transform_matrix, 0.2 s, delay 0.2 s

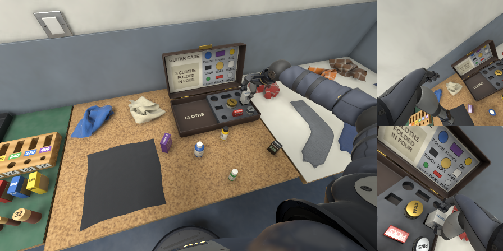R 613 -476 89, -1 0 -100, 100 -6 -1, 29, tips 14 24 124, 23 68 125, 6 69 125, -10 43 56, -22 41 51. L 500 -96 558, 0 0 -100, -100 0 0, 96, tips 15 12 123, 21 -106 124, 4 -106 125, -13 -107 122, -28 -104 102. Base. Head -18 52. Camera 122 -24 625, 59 -19 -79, -31 -95 0
right matrix: 0.057 0.998 -0.008 0.613 0.998 -0.057 0.001 -0.476 0.000 -0.008 -1.000 0.089; gripper: 0.029; thumb: 0.014 0.024 0.124; index: 0.023 0.068 0.125; middle: 0.006 0.069 0.125; ring: -0.010 0.043 0.056; little: -0.022 0.041 0.051
left matrix: 0.001 -1.000 0.000 0.500 -1.000 -0.001 0.000 -0.096 0.000 0.000 -1.000 0.558; gripper: 0.096; thumb: 0.015 0.012 0.123; index: 0.021 -0.106 0.124; middle: 0.004 -0.106 0.125; ring: -0.013 -0.107 0.122; little: -0.028 -0.104 0.102
base: 0.000 0.000 0.000
head: -0.313 0.908

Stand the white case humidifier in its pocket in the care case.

right matrix: 0.057 0.998 -0.006 0.615 0.998 -0.057 -0.001 -0.476 -0.001 -0.006 -1.000 0.087; gripper: 0.014; thumb: 0.015 0.039 0.120; index: 0.023 0.060 0.123; middle: 0.006 0.061 0.122; little: -0.021 0.041 0.052
head: -0.311 0.908
